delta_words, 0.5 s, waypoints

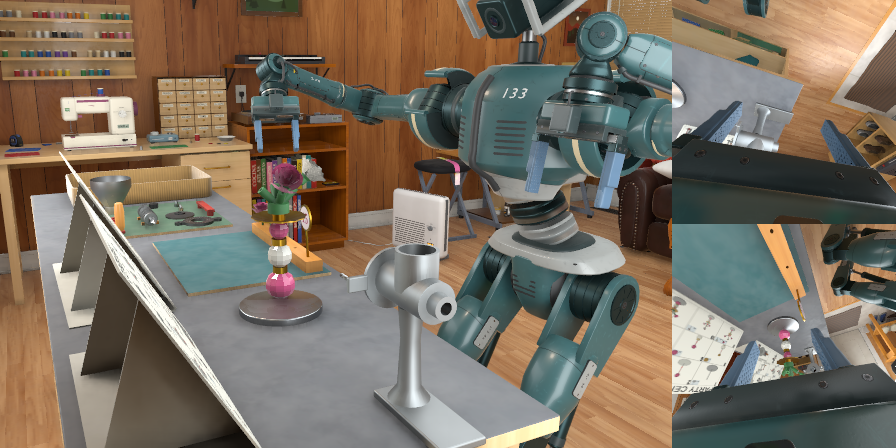R -135 195 1506, 10 83 -55, 98 0 19, 73. L 319 178 880, -17 98 -10, 51 0 -86, 110. Base. Camera 467, 0 25 97, 100 0 0

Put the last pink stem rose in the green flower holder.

R left 53 down 98 away 173 tipnear 6 cw 15 tipright 1 L right 0 tipaway 0 B500500500
